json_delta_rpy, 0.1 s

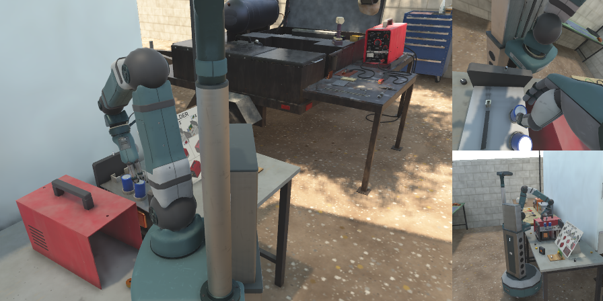R 212 -263 239, -11 -27 -96, -27 94 -23, 31, tips 15 26 123, 21 70 125, 4 73 125. Base. Camera -90 713 816, 2 -89 -46, -100 -1 -2

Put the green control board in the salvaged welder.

{"arm": {"position": {"x": -5.9, "y": -4.9, "z": 4.1}, "rotation": {"roll": -3.1, "pitch": -1.0, "yaw": -4.0}, "grip": 0.31, "thumb": {"thumb_x": 0.1, "thumb_y": 1.5, "thumb_z": 0.2}, "index": {"index_x": 0.0, "index_y": -0.9, "index_z": -0.4}}}
